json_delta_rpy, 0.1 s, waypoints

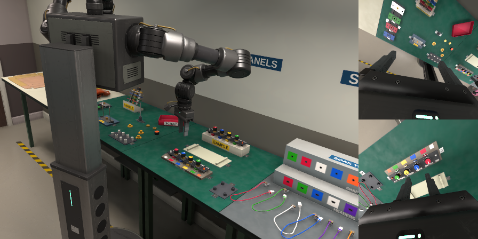R 278 -297 174, 0 0 -100, 52 85 0, 37. L 564 386 521, 0 0 -100, 0 -100 0, 110. Base. Camera -901 -885 778, 82 43 -38, 47 -88 3

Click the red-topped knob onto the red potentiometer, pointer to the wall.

{"right": {"position": {"x": -1.2, "y": -6.1, "z": 8.1}, "rotation": {"roll": -0.5, "pitch": 0.1, "yaw": 0.0}}, "left": {"position": {"x": 0.7, "y": 0.3, "z": -0.6}}, "base": {"forward": -0.1, "left": 0.0, "turn_left": 0.0}}
